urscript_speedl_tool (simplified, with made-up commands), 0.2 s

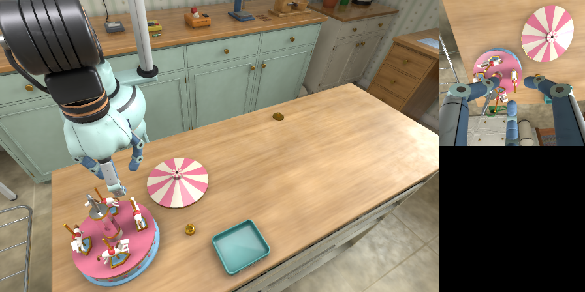R -178 353 263, 0 100 0, 99 0 -14, 46, tips 0 -31 147, 27 15 147, -27 16 147. Base. Camera 548, 2 71 70, 100 -3 0

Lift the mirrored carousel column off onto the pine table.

speedl(in_tool([-0.142, -0.058, -0.117, -0.02, 0.02, 0.65]), a=5)
rq_move(171)
set_thumb([0.000, 0.000, 0.000])
set_index([0.000, 0.000, 0.000])
set_middle([0.000, 0.000, 0.000])
set_base([0.000, 0.000, 0.00])
